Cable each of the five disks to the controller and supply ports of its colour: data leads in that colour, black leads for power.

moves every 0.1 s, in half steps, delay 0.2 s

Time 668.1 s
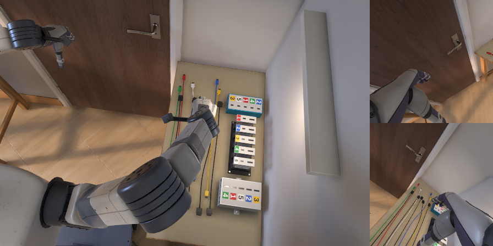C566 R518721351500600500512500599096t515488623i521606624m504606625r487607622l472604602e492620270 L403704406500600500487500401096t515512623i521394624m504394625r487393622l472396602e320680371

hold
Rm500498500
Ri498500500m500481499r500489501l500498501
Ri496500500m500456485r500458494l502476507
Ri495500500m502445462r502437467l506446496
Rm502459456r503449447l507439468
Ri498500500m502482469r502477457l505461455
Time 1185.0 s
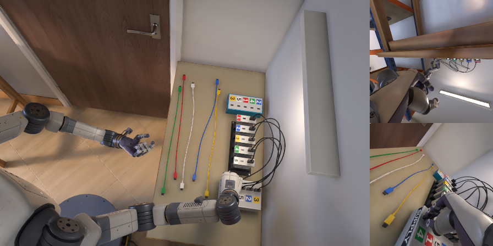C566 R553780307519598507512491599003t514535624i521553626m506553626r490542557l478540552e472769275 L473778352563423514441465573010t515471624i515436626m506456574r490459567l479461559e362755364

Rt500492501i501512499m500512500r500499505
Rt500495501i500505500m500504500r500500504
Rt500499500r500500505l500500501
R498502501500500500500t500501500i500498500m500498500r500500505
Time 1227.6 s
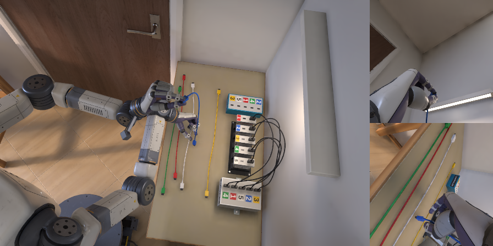C566 R519788363548559435559533574013t515527624i515566625m506543574r490540566l479539559e468760296 L503681348597482485514596475000t516463625i517445626m507455562r490457556l478458551e383718372

R512516480t500502500i500497499m500501500r499500500l500501500
R509512486501498502500t501507498i501493498m500500498r500500499l500501499
R505508492t500499500i500501500m500500501r500500501l500500501
Rt501506499i501495499m500500499r500501499l500500499
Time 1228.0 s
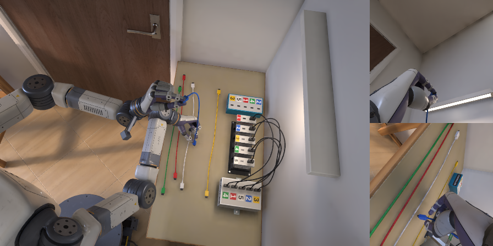C566 R521791360548560436558534574006t515531623i516561624m506544573r490540565l479540559e469762293 L504682348597482485514596475000t516463625i517445626m507455562r490457556l478458551e383718372

Rt500510497i501490497m500500497r500500497l500500497
R500500500t499500501i499501501m500500501r500500501l500500501
Rt499498502i499503502
Rt499496502i499505502r500500502l501500502
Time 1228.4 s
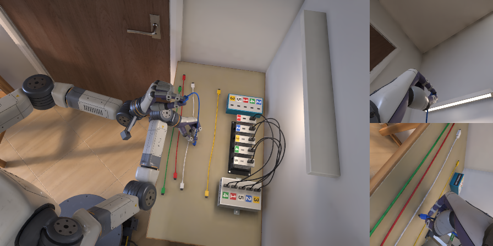C566 R521791359548560436557534574000t516537622i517555623m507543572r490540564l478539557e469762293 L503681348597482485514596475000t516463625i517445626m507455562r490457556l478458551e383718372

Rt501504499i501496499m500500499r500500499l501500499
Rt500504501i500498501m499500500r500501500l501500500
Rt500504501i500498501r500500501
Ri500498501m500500501r500500501l500500501
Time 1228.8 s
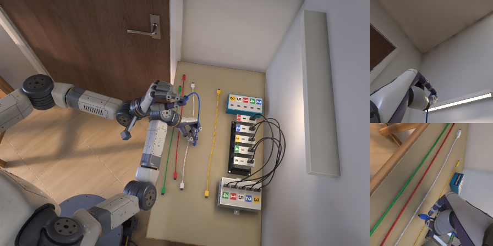C566 R521791359548560436557534574000t515537624i516557625m506543573r490540565l479539559e469762293 L503681348597482485514596475000t516463625i517445626m507455562r490457556l478458551e383718372

Rt500505500i501495500
Rt500502499i500497499
Rt501509497i501492497m500500499r500500499l500500499
Rt501511497i501490497m500500497r500500497l500500497
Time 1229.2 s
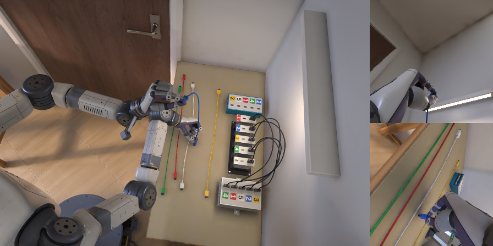C566 R521791359548560436558534574000t515538625i516556626m506543574r490540566l479539560e469762293 L503681348597482485514596475000t516463625i517445626m507455562r490457556l478458551e383718372

R500498500
R500494500i501492498m500500497r500500497l501500497
R500492500m500500497r500500497l501500498
R502490499m500500497r500500497l500500498
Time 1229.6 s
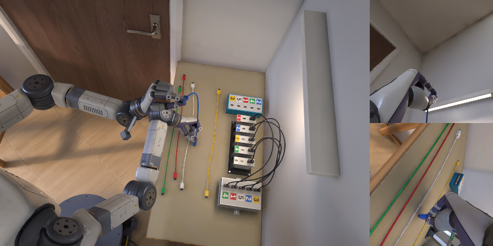C566 R521791359548560436557534574000t516540625i516553626m506543571r490540563l479539557e469762293 L503681348597482485514596475000t516463625i517445626m507455562r490457556l478458551e383718372

R500492500t500510497i502492497m500500497r500500497l500500498
Rm500500497l500501498
Rm500500497r500501498l500501498
Rm500500497r500501498
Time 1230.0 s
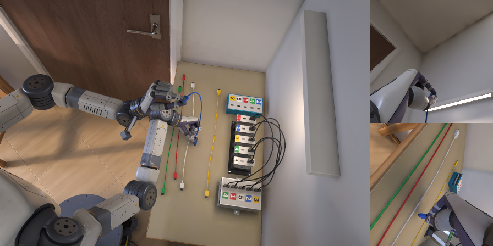C566 R521789359548560436557534574000t517541625i517553626m506543567r490540560l479540554e470762293 L503681348597482485514596475000t516463625i517445626m507455562r490457556l478458551e383718372

Rm500501498l500501498
Rr499501499
Rm500501499r499501499
hold
Rr500501499
R502488499 L496500501
R502470499 L489502504505502502500
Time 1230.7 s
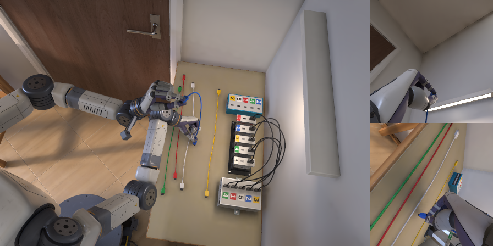C566 R521789359548560436557534574000t517541625i517554626m506545564r490542557l478541552e469762293 L503681348597482485514596475000t515463625i517445626m507455562r490457556l478458551e383718372

R507444502501498504500 L480506510512502504500
R513422501503494507500 L472510517519504504500
R529406502504490516500 L469514525521504505500
R543398500507484523500 L471516531526502505500
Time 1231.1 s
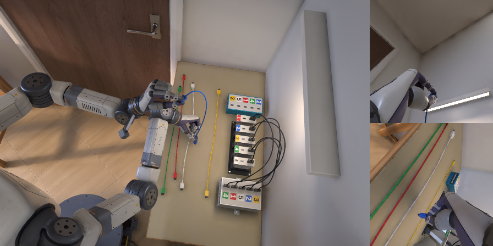C566 R522782359548561437556534575000t517541625i517554626m506545564r490542557l478541552e472759294 L501682349597484483512597480000t515463625i517445626m507455562r490457556l478458551e379716375

R555400502509480529500 L473518536526500507500
R563404501510476532500t499511496i501489496 L477522541527498509500
R567412506516472530500t499513495i501488495m500500499r500501499 L481522546524496508500
R568418510524470523500t500514495i502486495 L487522550524494508500i503521491e474468516
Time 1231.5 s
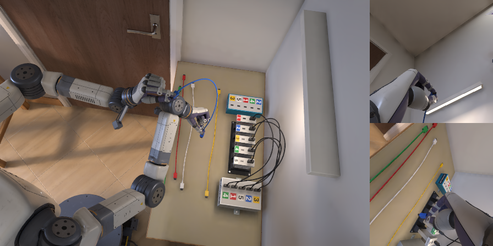C566 R531762360544572446541538583000t517541625i517554626m506545564r490542557l478541552e480749296 L495686356598491480509600497000t515463625i517445626m507455562r490457556l478458551e371711381

R558438516531472507500t500516494i502485494l500501499 L492524550524492508500e479470512
R540466521539478489500t501517493i503483493 L495522549522492507500t503476490e484474508
R535492523542484475500t501518493i504482493 L499524552522490507500e491480505
R546510519542490469500e498552445 L501524553520490507500e495484504
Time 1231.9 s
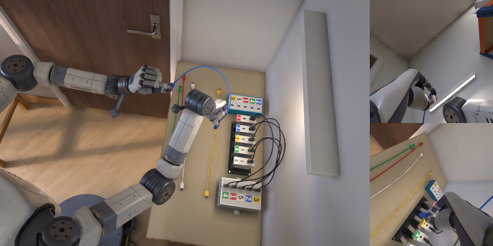C566 R543748363544584468519526595000t516542625i516553626m506545563r490543556l478542551e486744295 L493691366599499484503599515000t514462624i518444626m507455562r490457556l478458551e366705384

R571522511532494472500 L504524554520488507500t505478491i502523490e501488502
R596528499519496484500 L506524554517488506500e502490499
R602534492508498493500t501519492 L508524548517488504500
R589540491 L508520544513490506500
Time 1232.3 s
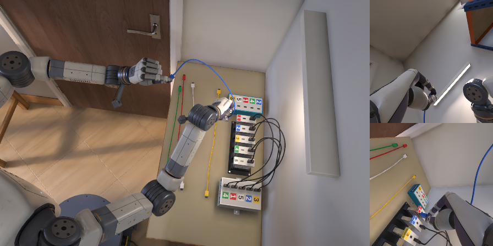C566 R555750367560579492515499599000t516542625i516553626m506545563r490543556l478542551e487750287 L493696377600505492497596529000t514461624i517444626m507455562r490457556l478458551e366703385

R562546493 L505516535510492505500
R535540495 L503510525508494503500
R514528497 L501506514504496500500
R504516499t500514495i502487495
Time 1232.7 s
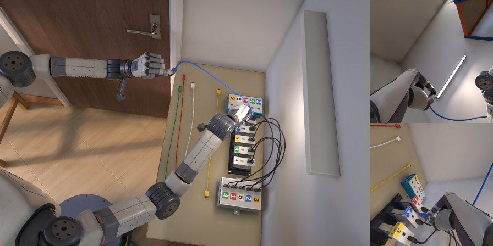C566 R571758365562578494514497599000t516542625i516552626m506545563r490543556l478542551e490746286 L495700385600509499492593537000t514462624i517444626m507455562r490457556l478458551e367702384

Rt499509497i501492497 Lt506478491
L500500500
R498500501l501500501
hold
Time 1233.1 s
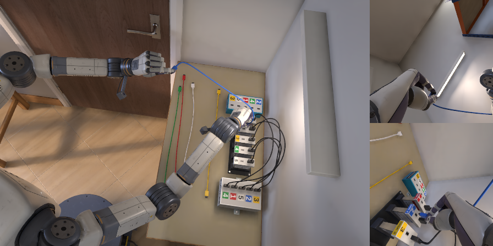C566 R572761365562578494514497599000t516541625i516553626m506545563r490543556l478542551e490747286 L495700387600509500492592538000t515462624i517444626m507455562r490457556l478458551e368703384

Rm500500501
hold
Rl500499500
hold
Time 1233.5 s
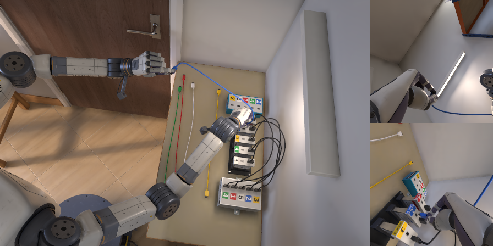C566 R572761365562578494514497599000t516541625i516553626m506545563r490543556l479542551e490747286 L495701387600509500492592538000t517462624i517444626m507455562r490457556l478458551e368703384

R499500498498500501500
R496502500492500501500
R496502500490500502500
R496502500
